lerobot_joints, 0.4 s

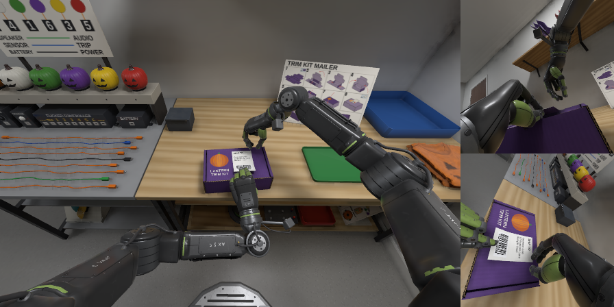R joints 70 26 -62 71 82 -73 -29, 581 -88 121, -3 -7 -100, 39 92 -8, 10, tips 15 34 125, 23 59 125, 6 59 125, -10 40 66, -22 39 59. L joints 36 3 -91 85 -72 -98 108, 478 -51 96, 96 4 -29, -27 -24 -93, 0, tips 15 -40 124, 17 -50 125, 6 -45 63, -11 -43 56, -22 -42 51. Torso joints 404. Base. Head 0 46. Camera 104 -1 573, 69 0 -72, 1 -100 0
{"right_j1.pos": 70.4, "right_j2.pos": 25.5, "right_j3.pos": -61.6, "right_j4.pos": 71.0, "right_j5.pos": 81.9, "right_j6.pos": -73.0, "right_j7.pos": -29.4, "right_grip.pos": 10, "right_thumb_x.pos": 15.1, "right_thumb_y.pos": 34.2, "right_thumb_z.pos": 124.5, "right_index_x.pos": 23.4, "right_index_y.pos": 59.2, "right_index_z.pos": 125.2, "right_middle_x.pos": 6.4, "right_middle_y.pos": 59.3, "right_middle_z.pos": 125.1, "right_ring_x.pos": -10.1, "right_ring_y.pos": 40.4, "right_ring_z.pos": 65.6, "right_little_x.pos": -21.6, "right_little_y.pos": 39.2, "right_little_z.pos": 59.1, "left_j1.pos": 35.9, "left_j2.pos": 3.5, "left_j3.pos": -90.6, "left_j4.pos": 85.4, "left_j5.pos": -72.3, "left_j6.pos": -98.3, "left_j7.pos": 107.6, "left_grip.pos": 0, "left_thumb_x.pos": 15.2, "left_thumb_y.pos": -39.9, "left_thumb_z.pos": 124.0, "left_index_x.pos": 16.9, "left_index_y.pos": -49.7, "left_index_z.pos": 125.0, "left_middle_x.pos": 6.4, "left_middle_y.pos": -44.8, "left_middle_z.pos": 63.1, "left_ring_x.pos": -10.6, "left_ring_y.pos": -42.9, "left_ring_z.pos": 55.8, "left_little_x.pos": -22.1, "left_little_y.pos": -41.9, "left_little_z.pos": 51.0, "t1.pos": 403.6, "forward.pos": 0.0, "left.pos": 0.0, "turn_left.pos": 0.0, "pan.pos": 0.4, "tilt.pos": 46.0}

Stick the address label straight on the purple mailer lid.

{"right_j1.pos": 69.5, "right_j2.pos": 22.7, "right_j3.pos": -62.7, "right_j4.pos": 71.5, "right_j5.pos": 79.4, "right_j6.pos": -71.3, "right_j7.pos": -26.3, "right_grip.pos": 10, "right_thumb_x.pos": 14.9, "right_thumb_y.pos": 34.7, "right_thumb_z.pos": 124.6, "right_index_x.pos": 23.9, "right_index_y.pos": 58.8, "right_index_z.pos": 125.7, "right_middle_x.pos": 6.5, "right_middle_y.pos": 59.4, "right_middle_z.pos": 125.7, "right_ring_x.pos": -10.1, "right_ring_y.pos": 40.4, "right_ring_z.pos": 65.7, "right_little_x.pos": -21.6, "right_little_y.pos": 39.4, "right_little_z.pos": 58.3, "left_j1.pos": 35.9, "left_j2.pos": 2.9, "left_j3.pos": -90.3, "left_j4.pos": 85.3, "left_j5.pos": -72.3, "left_j6.pos": -98.8, "left_j7.pos": 106.8, "left_grip.pos": 0, "left_thumb_x.pos": 19.0, "left_thumb_y.pos": -52.2, "left_thumb_z.pos": 119.5, "left_index_x.pos": 17.6, "left_index_y.pos": -42.8, "left_index_z.pos": 122.1, "left_middle_x.pos": 6.4, "left_middle_y.pos": -44.8, "left_middle_z.pos": 63.0, "left_ring_x.pos": -10.8, "left_ring_y.pos": -43.1, "left_ring_z.pos": 55.3, "left_little_x.pos": -21.4, "left_little_y.pos": -41.5, "left_little_z.pos": 51.2, "t1.pos": 403.5, "forward.pos": 0.0, "left.pos": 0.1, "turn_left.pos": 0.0, "pan.pos": 0.3, "tilt.pos": 46.0}
